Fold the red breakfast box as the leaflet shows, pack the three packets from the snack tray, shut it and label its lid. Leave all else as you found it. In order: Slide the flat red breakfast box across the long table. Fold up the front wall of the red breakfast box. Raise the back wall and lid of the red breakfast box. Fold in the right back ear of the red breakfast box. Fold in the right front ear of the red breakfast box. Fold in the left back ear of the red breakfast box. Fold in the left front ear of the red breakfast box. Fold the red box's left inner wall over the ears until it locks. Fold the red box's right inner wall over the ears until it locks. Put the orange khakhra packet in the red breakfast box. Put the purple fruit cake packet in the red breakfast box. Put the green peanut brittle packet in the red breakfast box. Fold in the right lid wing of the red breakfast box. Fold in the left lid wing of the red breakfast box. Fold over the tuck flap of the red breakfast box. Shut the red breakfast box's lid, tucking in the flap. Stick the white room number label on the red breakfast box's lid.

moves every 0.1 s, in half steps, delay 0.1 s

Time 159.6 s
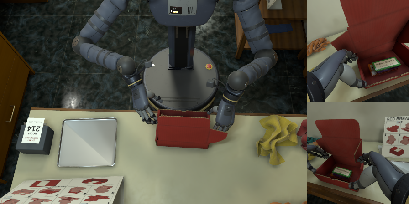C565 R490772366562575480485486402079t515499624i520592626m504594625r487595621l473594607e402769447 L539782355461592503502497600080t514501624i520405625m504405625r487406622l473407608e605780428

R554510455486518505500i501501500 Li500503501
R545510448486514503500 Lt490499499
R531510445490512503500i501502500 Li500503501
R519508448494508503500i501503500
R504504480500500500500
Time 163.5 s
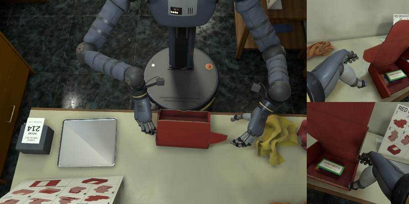C565 R485782360539592497486502401080t517499624i522594625m504594625r487595621l473594607e410763434 L559771342435576502508505600080t514501624i521406625m504405625r487406622l473406607e613777431

R498544504t496501500i497500500 L462502500
L466502501
Rt493501501 L480504496
Rt493501500i495499501
Rt492501500 L500502496502500500500
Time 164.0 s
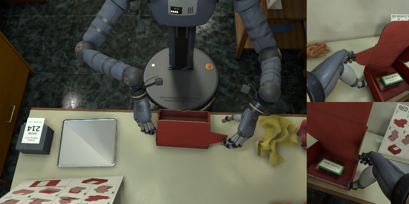C565 R485782360540592497487502401080t519499624i524594625m504594625r487595621l473594607e409762435 L551771342435576501508505600080t514501624i521406625m504405625r487406622l473406607e609778429

R500544504t491501500i495500501
Rt491501500i495500500
Rt490501500i494499500 L499504494
Rt493500500i496502500
Rt496505500i498500500m500499500 L497506492
Rt497509500i499498500m500498500 L497508490
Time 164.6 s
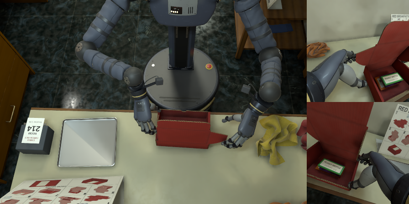C565 R485782360540592497487502401079t518500625i522595627m504594625r487595621l473594607e409762435 L551771342435576501508505600080t514501624i521406625m504405625r487406622l473406607e610778429

L497506490
Rt497509501
Rt496507501
Rt496505501
Rt496503500i497499500m500501500
Rt496502500 L501504506
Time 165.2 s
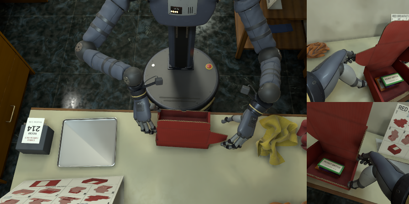C565 R485782360540592497487502401078t520500625i524595626m504592625r487595621l473594607e409762435 L551771342435576502508505600080t514501624i521406625m504405625r487406622l473406607e609778429

R504544500 L502504524
Rt495502500 L502504538
Rm500501500 L502504542
Rt496501500 L500504544
Ri497501500 L494504544500500500500
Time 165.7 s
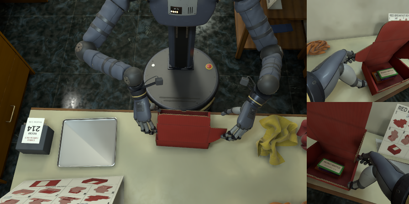C565 R485782360540592496487502401080t519499624i524595626m504593625r487595621l473594607e409763435 L551771351435576501508505600082t514501624i521403625m504405625r487406622l473406607e613780434

L482504541498500500500
L470506537498502500500i500505501
L461506529496500500500
L452506516496498502500i501506501
L443506505496494502500i501506501
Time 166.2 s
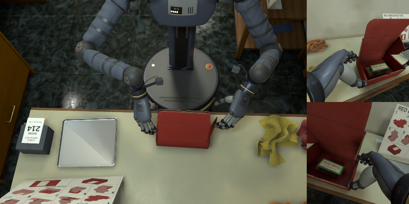C565 R485782360540592496487502401080t519499624i523594626m504594625r487595621l473594607e409763435 L545772362436576498507508599081t514501624i520404625m504405625r487406622l473406607e614784441

L438506496494490499500i502505501
L435508486490486499500
L436510474486484499500
L443510463484486499500
L454510454486486499500i501499500
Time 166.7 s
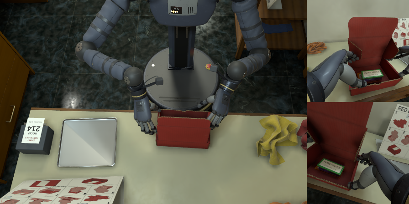C565 R485782360540592496487502401080t519499624i523595626m504594625r487595621l473594607e409763435 L529773359437576483495518598079t514501624i521410626m504405625r487406622l473406607e603790439

L464510453490488501500i501498499
L476510454494492499500i500497499
L487508463496496500500i500497499
L494506479i499498500
hold
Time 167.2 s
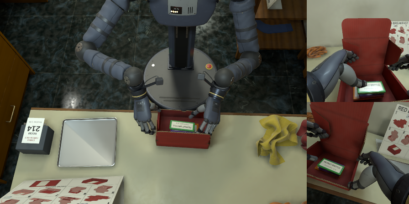C565 R485782360540592496487502401080t519500624i523595626m504594625r487595621l473594607e409763435 L522774349439574472487526596079t514501624i522407625m503407625r487406622l473406607e592792436

Li499499500
Lt501498500i500501500m501501500r500501500l500501501
L505502507506504501500t501490500i500510500m501509500r500509500l500509502
L514500525512510501500t500487500i500513500m500512500r500512500l500511502
L531496537512516499500t500487500i500512500m500512500r500512500l500512501
L548490541510518499500t500488500i500512500m500512500r500512500l500511500
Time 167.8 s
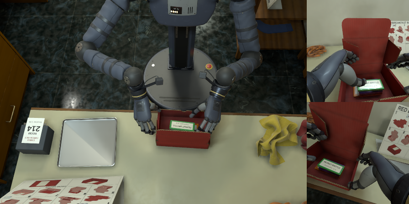C565 R485782360540592496487502401080t519499624i523595626m504594625r487595621l473594607e409763435 L523773353437574477490522597063t515493624i521415625m504414625r487413622l473414609e594791436

L543472538505516494500t500490500i500511500m500512500r500512500l500510500
L522450528497510484500t500491500i500505500m500505500r500505500l500504500
L490432517491504471500t500498500i500504500m500504500r500505500l500503500
L463420509485498464500t500497500m500502500
L447416505483494462500m500502500
